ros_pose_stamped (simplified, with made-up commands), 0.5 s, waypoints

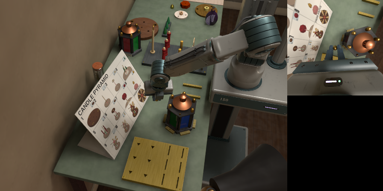R 268 -352 197, -25 -9 -96, -33 94 0, 13. Base. Camera 1059 -208 1145, -63 -16 -76, -24 97 0
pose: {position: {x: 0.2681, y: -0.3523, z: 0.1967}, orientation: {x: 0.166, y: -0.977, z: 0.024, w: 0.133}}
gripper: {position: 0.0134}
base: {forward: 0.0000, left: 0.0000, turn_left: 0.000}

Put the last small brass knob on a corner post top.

pose: {position: {x: 0.2845, y: -0.2531, z: 0.1862}, orientation: {x: 0.102, y: -0.985, z: 0.014, w: 0.136}}
gripper: {position: 0.0000}
